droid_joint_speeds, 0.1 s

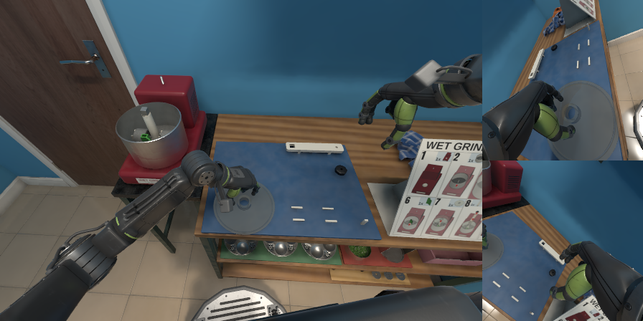R joints 91 90 -65 131 83 -82 43, 373 -345 330, 0 1 -100, 100 -2 0, 61, tips 15 9 124, 24 85 125, 6 85 126, -10 40 66, -22 39 60. L joints 39 14 -56 101 47 -72 -9, 407 -68 63, 0 -1 -100, -32 95 -1, 39, tips 15 -10 124, 15 -83 125, 7 -44 74, -10 -40 66, -21 -39 60. Torso joints 415. Base. Head -9 50. Camera 98 -14 620, 63 -10 -77, -15 -99 0

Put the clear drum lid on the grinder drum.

[0.00, 0.00, 0.00, 0.00, 0.00, 0.00, 0.00, 0.36, 0.000, 0.000, 0.000, 0.000, 0.000, 0.000, 0.000, 0.000, 0.000, 0.000, 0.000, 0.000, 0.000, 0.000, 0.000, -0.08, 0.00, -0.05, -0.09, -0.08, 0.14, -0.07, 0.60, 0.000, 0.000, 0.000, 0.000, 0.000, 0.000, 0.000, 0.000, 0.000, 0.000, 0.000, 0.000, 0.000, 0.000, 0.000, 0.000, 0.000, 0.000, 0.00, 0.00, 0.00]
